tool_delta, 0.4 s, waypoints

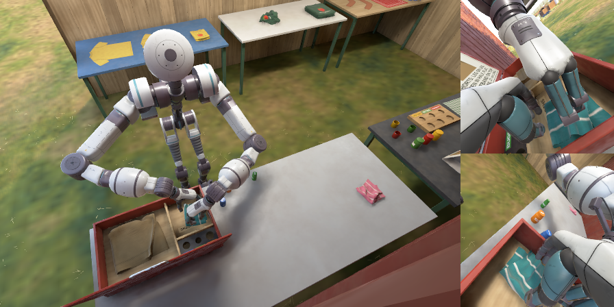R -232 1274 614, -1 97 -24, 92 11 37, 75, tips 21 10 153, 30 106 155, 6 106 154. L -181 1281 547, 0 99 -11, 92 4 38, 20, tips 21 -38 153, 30 -78 154, 6 -79 154. Base. Camera 1369, 0 78 62, 100 0 0

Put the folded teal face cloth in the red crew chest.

R507505552500500500501t500500500i500500500m501501501 L506502553500500500501t500499499i500500500m500500500 B500500500
